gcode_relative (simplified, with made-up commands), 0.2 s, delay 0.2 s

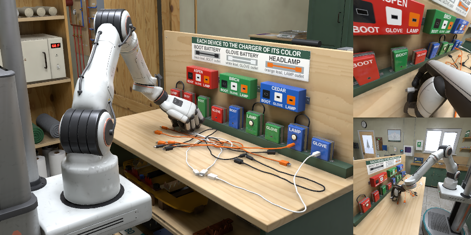R 673 380 -2, 36 26 -90, 60 -80 2, 11, tips 25 43 154, 25 90 156, 9 61 105, -14 57 94, -30 55 84. Base. Camera -333 -960 570, 55 78 -30, 81 -58 -2

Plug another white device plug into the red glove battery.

G91 G1 X0.0 Y0.0 Z0.0 A0.0 B0.0 C0.0 S3.8
M100 (thumb) 0.9 1.4 -0.5
M100 (index) 1.1 -2.5 -0.5
